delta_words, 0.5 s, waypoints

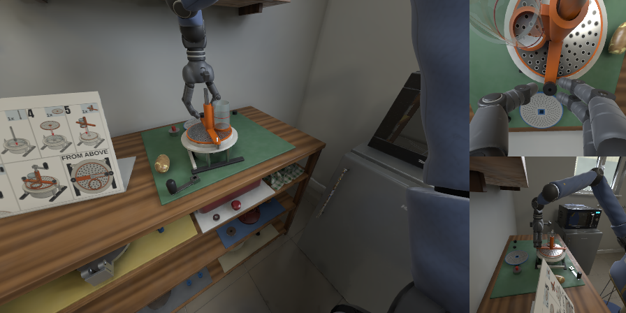R -129 240 618, -1 100 0, -89 0 -45, 35, tips 0 -29 176, 15 28 178, -15 28 178. Base. Camera 387, 0 61 79, 100 0 0

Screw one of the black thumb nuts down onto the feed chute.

R left 3 away 2 ccw 58t500501500i500500500m500499500 B500500500
